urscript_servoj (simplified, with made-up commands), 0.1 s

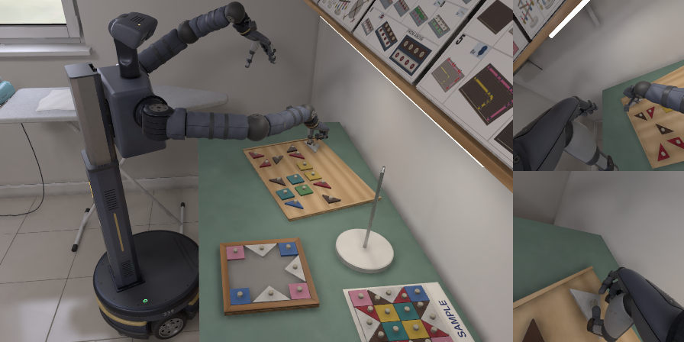R joints 83 25 -93 47 85 -42 7, 770 -201 851, 4 1 -100, 95 30 4, 13, tips 18 27 106, 17 67 107, 6 43 74, -10 40 66, -21 39 60. L joints 119 -1 -75 68 76 -101 67, 538 -91 1218, 0 0 -100, -100 0 0, 96, tips 15 12 123, 21 -106 124, 4 -106 125, -13 -107 122, -28 -104 102. Torso joints 625. Base. Camera -251 -1422 1740, 42 72 -56, 87 -49 2
right: servoj([1.4553, 0.4342, -1.6307, 0.8202, 1.4828, -0.7373, 0.1241])
right: rq_move(222)
right: set_thumb([0.018, 0.027, 0.106])
right: set_index([0.017, 0.067, 0.107])
right: set_middle([0.006, 0.043, 0.074])
right: set_ring([-0.010, 0.040, 0.066])
right: set_little([-0.021, 0.039, 0.060])
left: servoj([2.0690, -0.0239, -1.3042, 1.1890, 1.3285, -1.7628, 1.1704])
left: rq_move(0)
left: set_thumb([0.015, 0.012, 0.123])
left: set_index([0.021, -0.106, 0.124])
left: set_middle([0.004, -0.106, 0.125])
left: set_ring([-0.013, -0.107, 0.122])
left: set_little([-0.028, -0.104, 0.102])
set_torso([0.625])
set_base([0.000, 0.000, 0.0000])

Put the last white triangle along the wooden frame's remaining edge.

right: servoj([1.4499, 0.4360, -1.6310, 0.8207, 1.4796, -0.7312, 0.1270])
right: rq_move(225)
right: set_thumb([0.018, 0.029, 0.106])
right: set_index([0.018, 0.065, 0.107])
right: set_ring([-0.010, 0.041, 0.066])
right: set_little([-0.021, 0.039, 0.059])
